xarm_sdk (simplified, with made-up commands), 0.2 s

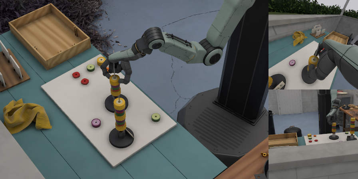R 622 -273 916, 42 7 -91, 17 -99 0, 22, tips 22 28 129, 23 84 130, 8 54 76, -14 52 68. Camera 1543 618 2275, -51 -43 -74, -64 77 -1
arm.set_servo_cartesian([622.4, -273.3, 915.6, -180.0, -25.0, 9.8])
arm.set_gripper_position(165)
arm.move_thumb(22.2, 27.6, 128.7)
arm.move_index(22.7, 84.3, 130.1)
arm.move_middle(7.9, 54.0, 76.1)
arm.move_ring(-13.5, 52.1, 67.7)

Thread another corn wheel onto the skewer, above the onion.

arm.set_servo_cartesian([621.3, -273.5, 918.6, -180.0, -25.0, 9.8])
arm.set_gripper_position(173)
arm.move_thumb(22.2, 26.7, 128.7)
arm.move_index(22.7, 85.2, 130.0)
arm.move_middle(7.9, 53.5, 76.6)
arm.move_ring(-13.5, 52.2, 67.7)
